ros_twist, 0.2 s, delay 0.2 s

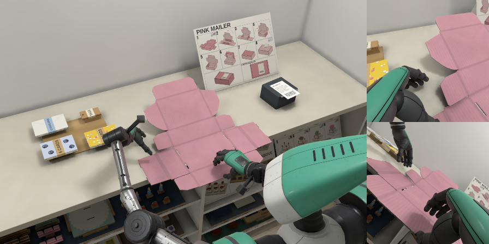R 550 0 823, 49 15 -86, 83 24 51, 41, tips 15 19 125, 21 74 125, 4 74 125, -13 75 122, -27 77 109. L 764 216 846, -11 -57 -82, -99 9 8, 88, tips 15 4 125, 21 -99 126, 4 -98 126, -12 -99 122, -28 -99 105. Base. Camera -242 546 1890, 67 -33 -66, -42 -91 2

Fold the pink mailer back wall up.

right_twist: {linear: {x: 0.031, y: -0.057, z: 0.031}, angular: {x: 0.00, y: 0.00, z: 0.00}}
right_gripper: {position: 0.040}
right_thumb: {thumb_x: 0.000, thumb_y: 0.000, thumb_z: 0.000}
right_index: {index_x: 0.000, index_y: 0.000, index_z: 0.000}
right_middle: {middle_x: 0.000, middle_y: 0.000, middle_z: 0.000}
right_ring: {ring_x: 0.000, ring_y: 0.000, ring_z: 0.000}
right_little: {little_x: 0.000, little_y: 0.000, little_z: 0.000}
left_twist: {linear: {x: 0.019, y: 0.000, z: -0.006}, angular: {x: 0.00, y: 0.00, z: 0.00}}
left_gripper: {position: 0.088}
left_thumb: {thumb_x: 0.000, thumb_y: 0.000, thumb_z: 0.000}
left_index: {index_x: 0.000, index_y: 0.000, index_z: 0.000}
left_middle: {middle_x: 0.000, middle_y: 0.000, middle_z: 0.000}
left_ring: {ring_x: 0.000, ring_y: 0.000, ring_z: 0.000}
left_little: {little_x: 0.000, little_y: 0.000, little_z: 0.000}
cmd_vel: {linear: {x: 0.000, y: 0.000}, angular: {z: 0.00}}
